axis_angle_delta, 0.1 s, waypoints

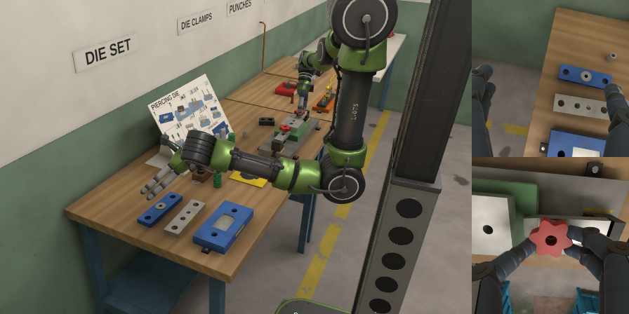R 323 -686 104, -1 0 -100, 6 -100 0, 31, tips 0 -24 144, 12 25 146, -12 23 146. L 540 232 231, 67 0 -74, 0 -100 0, 126, tips 0 75 145, 12 -74 147, -12 -74 147. Base. Camera 31 1072 869, 28 -82 -50, -94 -34 3

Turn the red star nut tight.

right position: 0.0 0.1 0.1; rotation: 0.00 -0.01 -1.00 13.5; gripper: 1.3; thumb: 0.0 1.0 -0.3; index: 0.0 -1.1 -0.3; middle: 0.0 -0.5 -0.1
left position: 0.0 0.0 0.0; rotation: -0.80 0.53 -0.27 0.6
base: 0.0 0.0 0.0
